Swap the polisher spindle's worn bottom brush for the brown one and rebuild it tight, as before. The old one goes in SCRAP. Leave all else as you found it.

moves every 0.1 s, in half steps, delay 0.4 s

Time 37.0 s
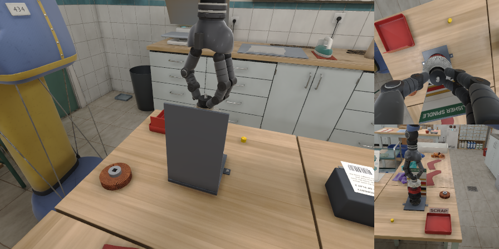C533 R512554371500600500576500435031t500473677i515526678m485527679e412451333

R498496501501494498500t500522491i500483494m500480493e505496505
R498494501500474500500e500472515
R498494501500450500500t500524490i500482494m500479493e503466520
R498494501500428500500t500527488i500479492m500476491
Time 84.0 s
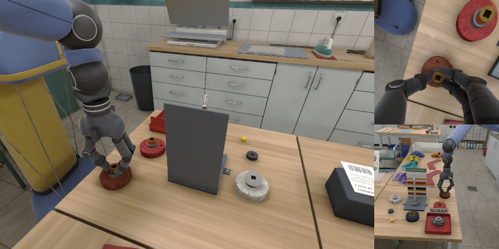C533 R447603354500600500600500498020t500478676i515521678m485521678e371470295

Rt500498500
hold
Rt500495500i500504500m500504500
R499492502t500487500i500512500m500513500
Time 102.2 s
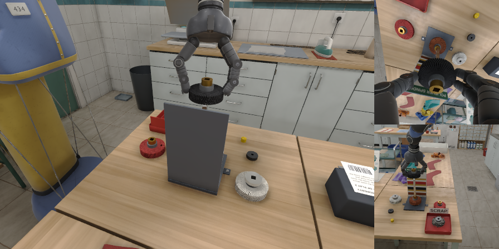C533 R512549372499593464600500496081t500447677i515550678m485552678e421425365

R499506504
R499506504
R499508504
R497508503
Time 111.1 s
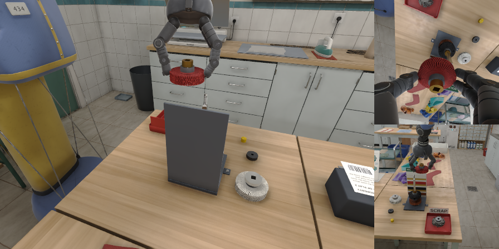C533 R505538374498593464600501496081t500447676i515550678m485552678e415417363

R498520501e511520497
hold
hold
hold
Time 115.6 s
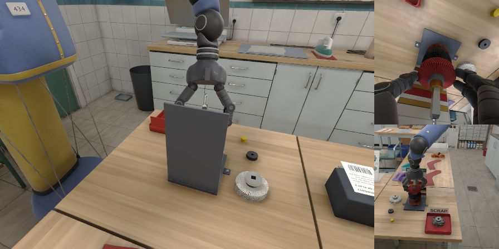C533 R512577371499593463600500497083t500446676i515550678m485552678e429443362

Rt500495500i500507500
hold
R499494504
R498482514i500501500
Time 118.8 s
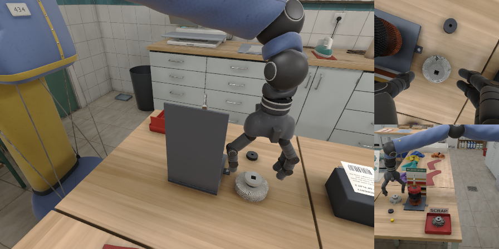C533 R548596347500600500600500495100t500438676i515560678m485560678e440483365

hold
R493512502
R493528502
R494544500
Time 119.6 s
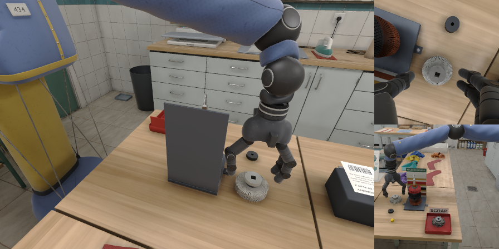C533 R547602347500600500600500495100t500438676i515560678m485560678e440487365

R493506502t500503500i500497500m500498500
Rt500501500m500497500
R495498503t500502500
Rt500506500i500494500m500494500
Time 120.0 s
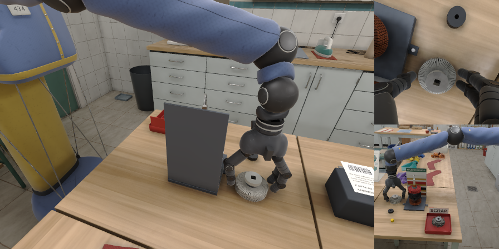C533 R547610347500600500600500495095t500441677i515558678m485558678e441494366

Rt500503500i500495500
Rt500503500i500495500m500499500
Ri500499500m500499500
Rt500507500i500496500m500495500
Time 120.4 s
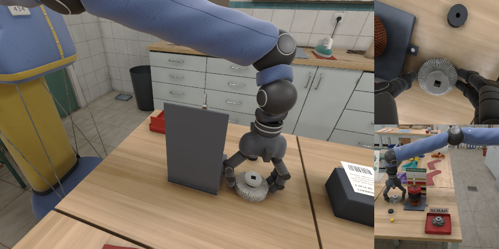C533 R547610347500600500600500495088t500444677i515555678m485555678e441494366

Rt500512499i500492500m500491500
Rt500512499i500491500m500490500
R495486503t500513498i500490499m500489499
R495476503t500513499i500490499
R495478503
R495488503
R495494503
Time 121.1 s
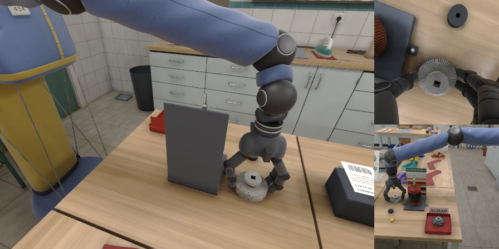C533 R547610347500600500600500495082t500447677i515551678m485552678e440493366

hold
R495492503t500515498i500488499m500488499
R495476503t500517498i500487499m500487499
R493454502m500486499
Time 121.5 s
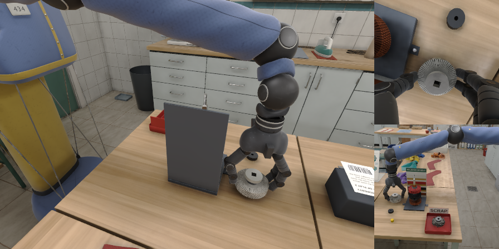C533 R547607347500600500600500495082t500447677i515551678m485552678e440492365

R490426505
R485404508
R480394513e489436488
R472394517499502502500e485434487
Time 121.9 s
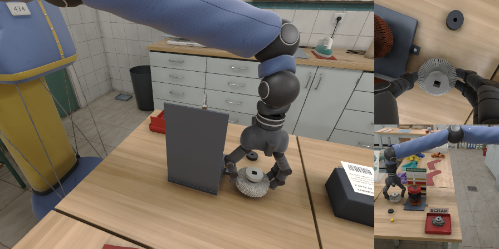C533 R547603347500600500600500495081t500448677i515551678m485552678e440489364

R470394516e484440489
R472394519e482442491
R474394519e484442498
R473396521e486442504
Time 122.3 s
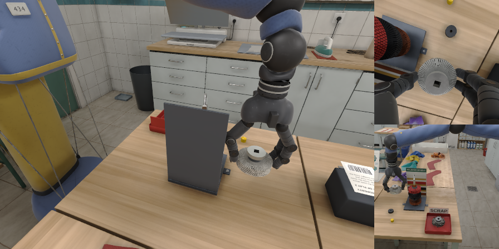C533 R544582350501600499600499495081t500448677i515551678m485552678e434472356

R469396522e483432508
R464398525501502502500e476432504
R451408534e466428494
R435428544e457430483
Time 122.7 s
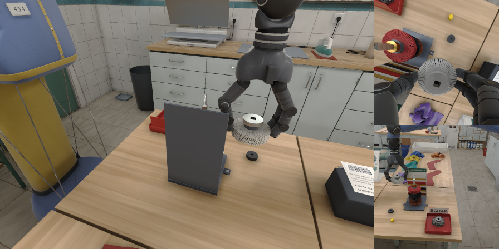C533 R538560353501600499600499494081t500448677i515551678m485552678e428456351

R424450553e452450470
R421470557e456472465
R432494547e468492468
R453512534e482508474
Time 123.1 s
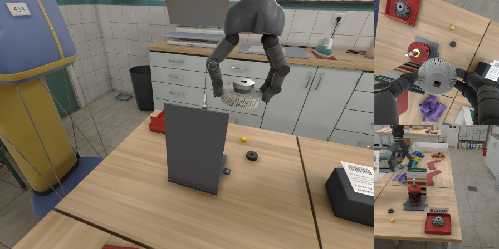C533 R527541360501600499600499494081t500448677i515551678m485552678e418438347

R475526522e498518485
R488530511e506520493
R496518505
hold
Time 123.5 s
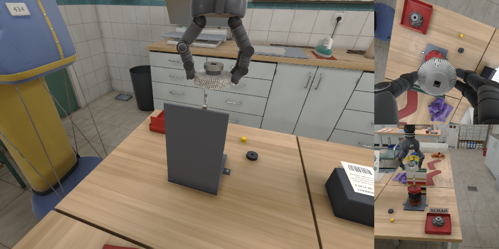C533 R513539369501600499600499494081t500448677i515551678m485552678e409434339

hold
hold
R497498503
R499502504
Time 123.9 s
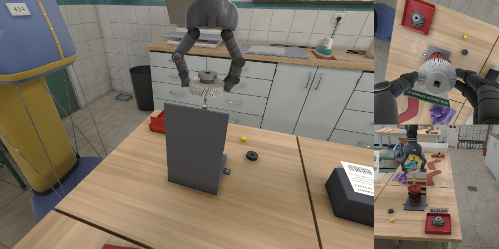C533 R512544370500600500600500494081t500448677i515551678m485552678e410436338

R499506502
R499506502
R497506503
R497506503
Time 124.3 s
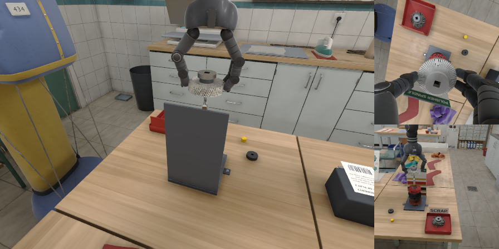C533 R512544370500600500600500494081t500448677i515551678m485552678e410436338

R497508503
R499506504
R499506504
R497506503
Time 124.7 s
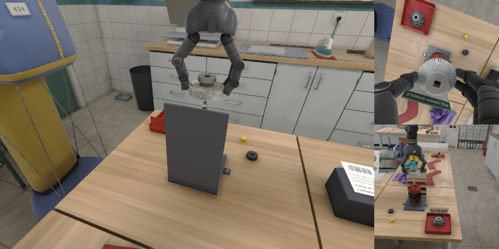C533 R512547370500600500600500494081t500448677i515551678m485552678e410437337

R497508503
R498508501
R499508502
R499508502
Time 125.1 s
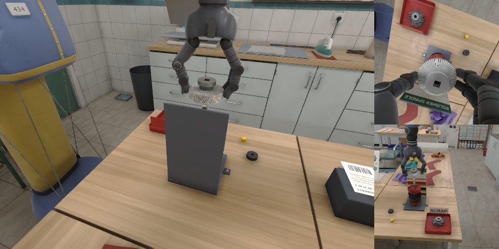C533 R512549370500600500600500494081t500448677i515551678m485552678e411439337

R497506503
R497506503
R497506503
R498508501
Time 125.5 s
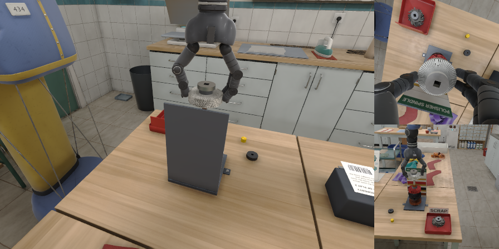C533 R512552370500600500600500494081t500448677i515551678m485552678e411440337

R499506502
R499506504
R497506503
hold
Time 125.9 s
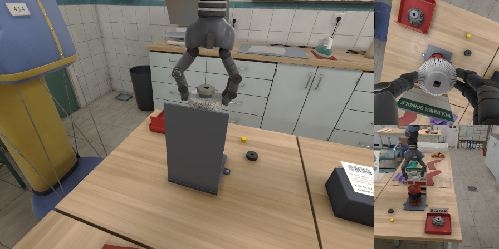C533 R512554370500600500600500494081t500448677i515551678m485552678e411442336

hold
R497496503
hold
R497498503e505500505
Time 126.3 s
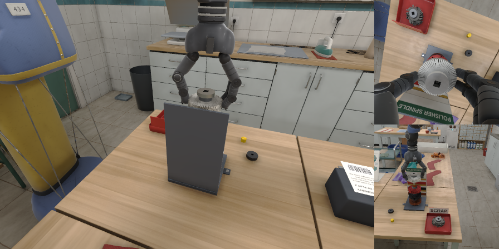C533 R512556370500600500600500494081t500448677i515551678m485552678e412443336

R497510503
R497524503
R497532503
R498530501
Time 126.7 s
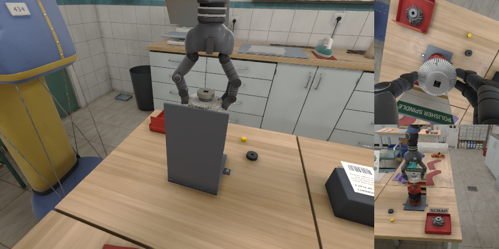C533 R512556370500600500600500494081t500448676i515551678m485552678e412442336

R497522503
R497514503t500513499i500490499m500489499
Rt500504500i500497500m500496500
Rt500499500i500501500m500501500
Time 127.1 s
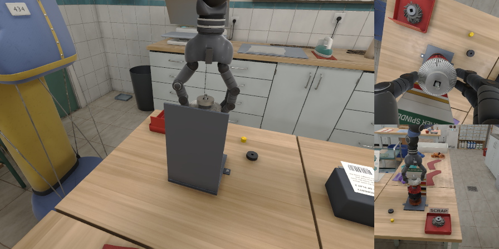C533 R512563370500600500600500494081t500448676i515551678m485552678e413446335

Rt500498500i500502500m500502500
Rt500497500i500503500m500503500
Rt500496500i500504500m500504500
Rt500492500i500507500m500507500
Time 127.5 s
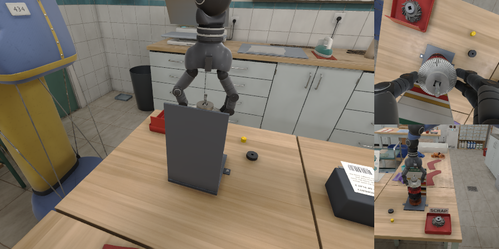C533 R512565370500600500600500494084t500446677i515553678m485554678e413447335

Rm500505500
Rt500496500
R499496502
hold
R499496502
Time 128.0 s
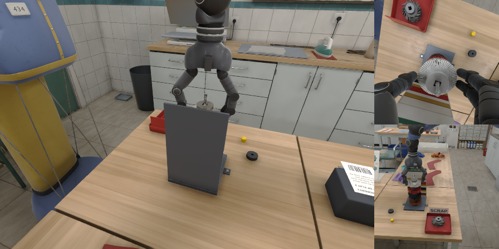C533 R512565370500600500600500494096t500440677i515558678m485559678e413447335

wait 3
R499478504
R499454504e498480508
R503428505e498466516
R509410505500494500500e500460523
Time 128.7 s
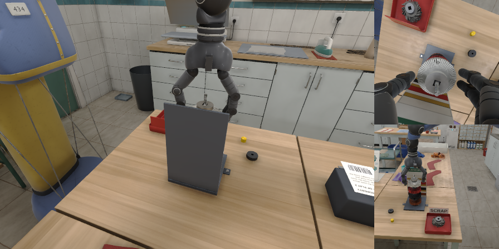C533 R512565370500600500600500494100t500438677i515560678m485561678e413447335

R533412509500468500500e518460547
R558424515500440500500e539460576
R572448517499424502500
R576470518498416499500
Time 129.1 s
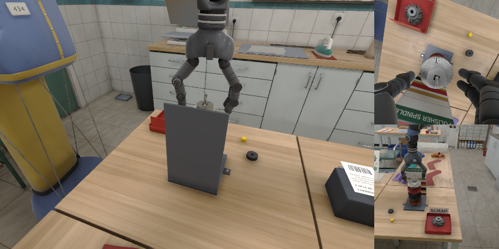C533 R513554370500600500600500494100t500438677i515560678m485561678e412440337

R566508515498414499500
R553542511500414500500t500506500i500496500m500496500
R543568508501418498500t500514500i500488500m500488500
R539584509501420498500t500512500m500488500e546570528
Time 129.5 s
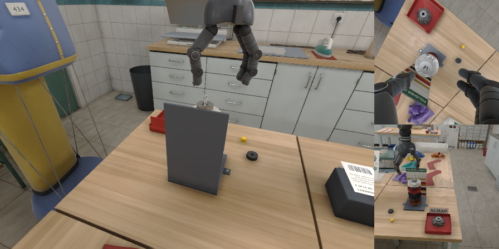C533 R526540373499600501592500540100t500438677i515560678m485561678e420433355

R535590510501420498500i500488500m500488500e545580523
R535592510499420498500t500507500i500488500m500488500
R534590512499420498500t500511500i500488500m500488500
R534588512501422498500t500511500i500488500m500488500e542578541
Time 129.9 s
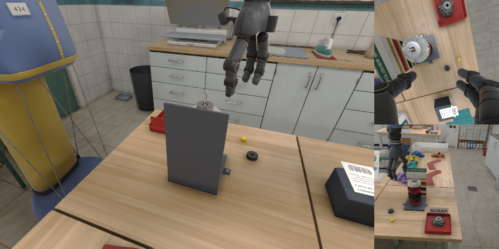C533 R538551375499600500550500586084t500447677i515553678m485553678e430441366

R535588510501420498500t500511500i500495500m500495500e542586543
R535590508499420498500t500505500i500495500m500495500e541592547
R535588508499422498500t500501500i500498500m500498500e538602548
R533588509501424498500t500505499i500494499m500494499e535616552
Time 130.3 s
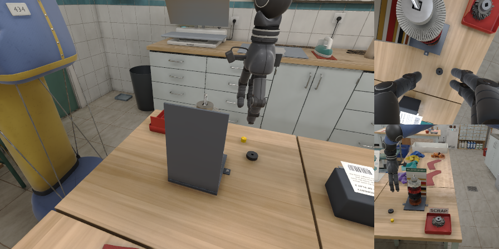C533 R546571377499600500492500600059t500458677i515539678m485539678e438455374

R523576509501442498500t500502500i500499500m500499500e527612543
R511556505499470498500t500507498i500495499m500495499e518592530
R501530502499490498500t500499500i500501500m500501500
Ri500501500m500501500
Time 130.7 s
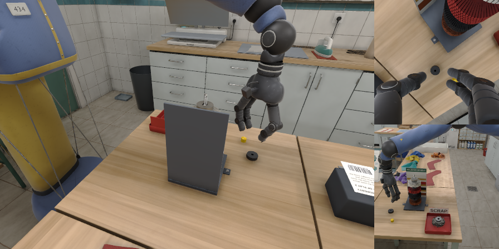C533 R554591379499600500437499578047t500465677i515534678m485534678e446474384

hold
hold
hold
hold
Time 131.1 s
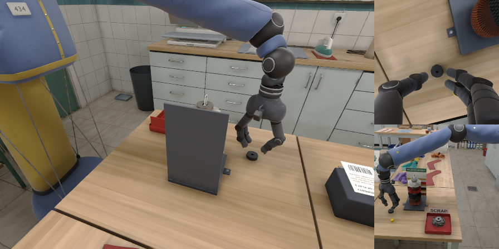C533 R557602380500600500422499563040t500469676i515531678m485531678e447484387

R496498501
R494498500
hold
hold
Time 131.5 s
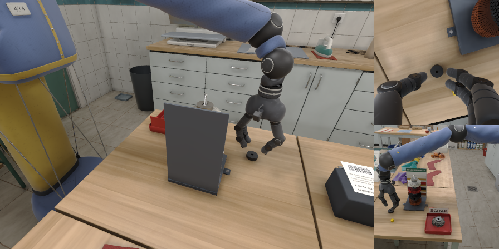C533 R557602380500600500422500563043t500467676i515532678m485532678e447484387

hold
R497514503e509544521
R497532503e509566527
R497540503e509576534
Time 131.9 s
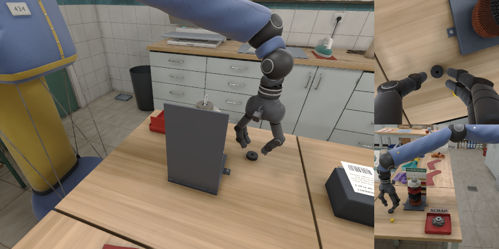C533 R557602379500600500422500563043t500467676i515532678m485532678e447484386

R497534503t500504500i500496500m500496500e507568533
R495522505t500507500i500494500m500494500
Rt500505499i500497499m500497499
R493498502t500502500i500498500m500498500
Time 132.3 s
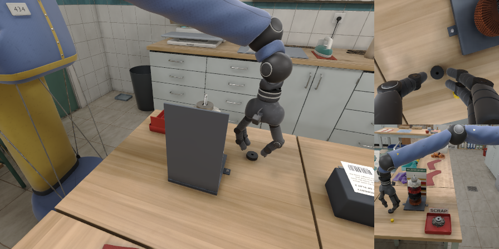C533 R557607379500600500422500563043t500467676i515532678m485532678e448492389

Rt500504501i500496501m500496501
R493500502t500503501i500497501m500497501
Rt500501500i500495500m500496500
Rt500505498i500496499m500497499
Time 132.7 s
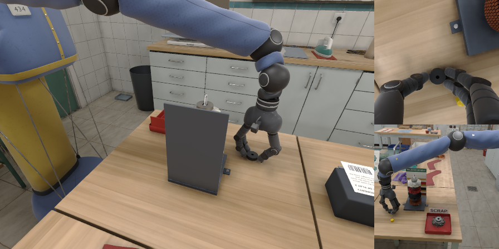C533 R558611380500600500422500563033t500472676i515527677m485527677e448496390

Rt500512496i500492497m500493497
Rt500518493i500488495m500489496
hold
Rt500513496i500489497m500491498
R493496502
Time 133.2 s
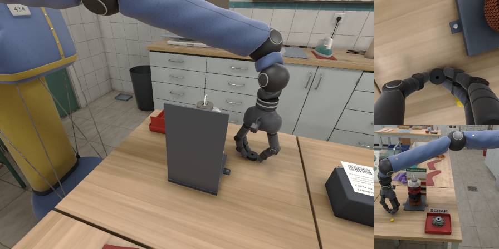C533 R558612380500600500422500563027t500475676i515525678m485524678e448496390

Rm500490497
R493496502
hold
hold
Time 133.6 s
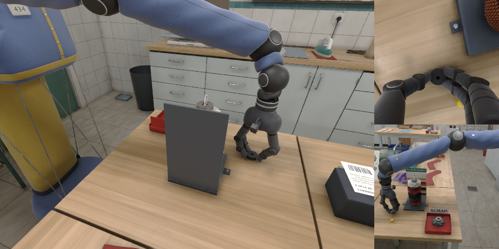C533 R558612380500600500422500563026t500476676i515525678m485524678e448496389

R493478502
R493456502500498500500
R488430499500486500500t500514495i500488496e498472493
R480414498500470500500t500513495i500489496e492452477
R470408496499446502500i500488496e487430467
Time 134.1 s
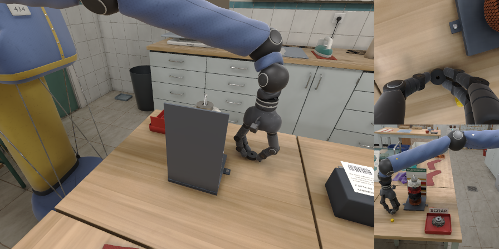C533 R557611380500600500422500563026t500476676i515525678m485524678e448494389

R464408496501426502500t500515494i500487496m500488496e482426468
R461410499501416502500t500517494i500485496m500487496e478432467
R465406498501414502500t500518493i500485495m500486495e477432473
R463408498501414502500e478432481
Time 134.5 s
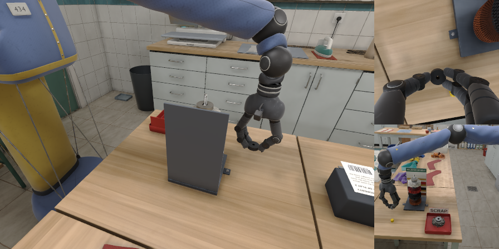C533 R556595379501600500413501549026t500476676i515524678m485524678e445479379

R465408498499416502500e476426489
R463410498499416502500e474418497
R461412497501414502500e471422498
R454418493501414502500e467444478
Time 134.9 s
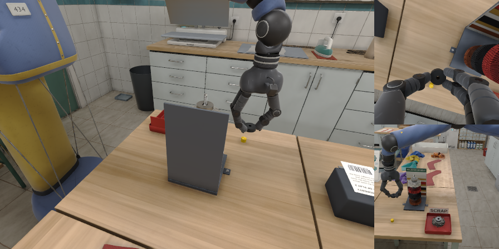C533 R548576378500600500401500488025t500476676i515524678m485523678e438460370

R446428493501416502500e463464460
R436438490501416502500e459470449
R429446488501414502500e451460453
R421454486501414502500
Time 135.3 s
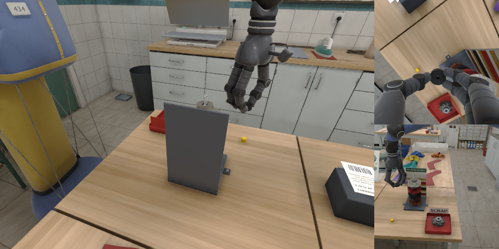C533 R540558377500600500428500431025t500476676i515524678m485523677e430442364

R418460487499418502500
R431474488499430502500e455464468
R448490493501444502500e473498465
R470512496501470502500e491520473
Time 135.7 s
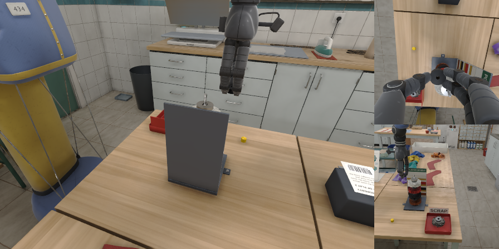C533 R526545374500600500485500401025t500476676i515524678m485523677e417430352

R486524498e504524485
R495516503t500516494i500486495m500488496
Rt500512496i500489497m500491498
hold
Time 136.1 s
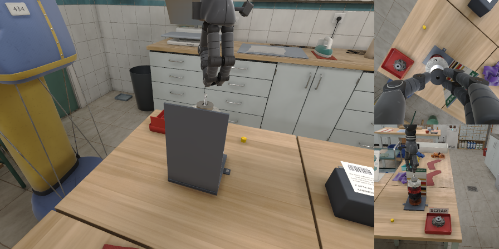C533 R512541371500600500532500405025t500476676i515524678m485523677e408426344

hold
hold
hold
R501498502
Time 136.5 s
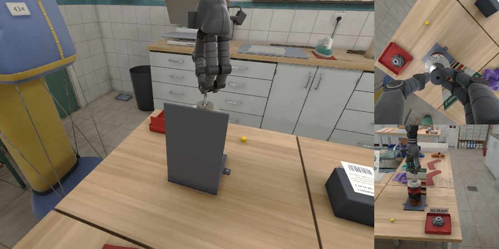C533 R512545371500600500533500406025t500476676i515524678m485524678e409427343

R503498503
hold
hold
hold
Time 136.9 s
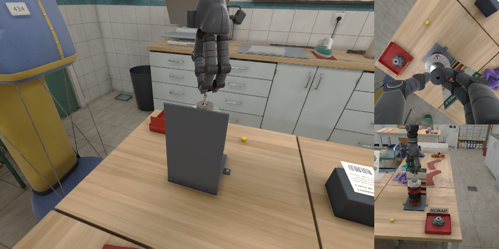C533 R511545371500600500533500406026t500476676i515525678m485524678e409427343

R499498502
R499504502
R497508503
R497508503
R497506503
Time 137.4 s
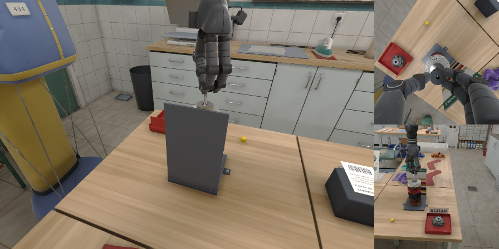C533 R512545371500600500533500406026t500476676i515525678m485524678e409428343

R497506503
R498506501
R499508502
R499508502
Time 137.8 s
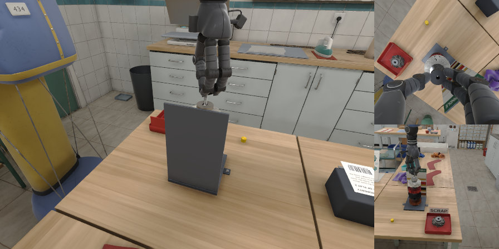C533 R512547371500600500533500406026t500476676i515525678m485524678e410429343

R497506503
R497506503
R499508502
R499508502
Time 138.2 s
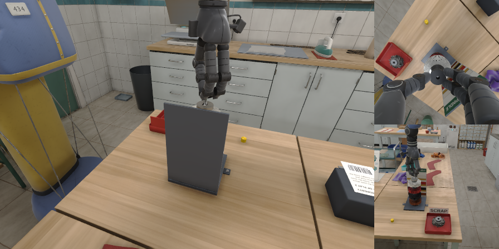C533 R512550371500600500533500406026t500476676i515525678m485524678e410430343

R497506503i500488496m500490497
R497508503t500514495
R499508504t500512496m500491497
R499504502
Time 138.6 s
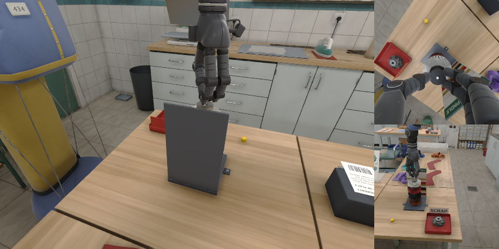C533 R512552371500600500533500406025t500476676i515524678m485524678e411431342

Rt500513495
R499496504t500516494i500487495m500489496
hold
hold
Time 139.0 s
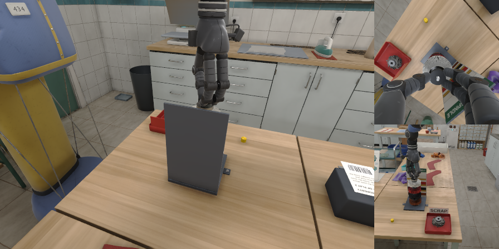C533 R512554371500600500533500406025t500476676i515524678m485523678e411432342

Ri500487496m500489497
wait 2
R499496502500524500500t500521492i500483494m500485495
R500496500500550500500m500484495
R502498501498574499500i500482494
R501498502498592499500i500483494m500485495
R501498502499600498500
